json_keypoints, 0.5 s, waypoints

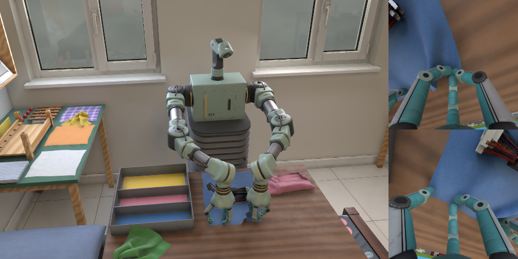R 639 -70 15, 0 1 -100, 1 100 1, 31, tips 0 -49 146, 10 5 147, -10 5 147. L 641 72 15, 0 -1 -100, 1 100 -1, 2, tips 0 4 144, 10 -6 147, -10 -6 147. Base. Camera 1643 -266 973, -88 8 -47, 10 100 -2
{"right": {"points": [639.4, -71.8, 135.2, 639.2, -96.0, 14.9, 639.5, -44.5, 15.6], "thumb": [0.0, -48.8, 146.5], "index": [10.3, 5.3, 146.8], "middle": [-9.7, 5.0, 146.6]}, "left": {"points": [640.4, 73.6, 135.1, 640.6, 83.0, 15.0, 640.5, 61.1, 15.2], "thumb": [0.0, 3.7, 143.9], "index": [9.7, -6.0, 146.6], "middle": [-10.0, -5.9, 146.5]}, "base": [0.0, 0.0, 0.000]}

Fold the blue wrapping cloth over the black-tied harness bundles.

{"right": {"points": [639.6, -72.2, 133.6, 639.2, -91.6, 13.4, 639.5, -49.8, 13.9], "thumb": [0.0, -31.0, 149.2], "index": [10.3, 5.8, 147.0], "middle": [-10.0, 5.5, 147.0]}, "left": {"points": [640.3, 73.6, 134.2, 640.4, 82.2, 14.0, 640.3, 61.6, 14.3], "thumb": [0.0, 1.1, 142.5], "index": [9.9, -5.9, 146.7], "middle": [-10.3, -5.9, 146.8]}, "base": [-0.1, 0.1, 0.000]}
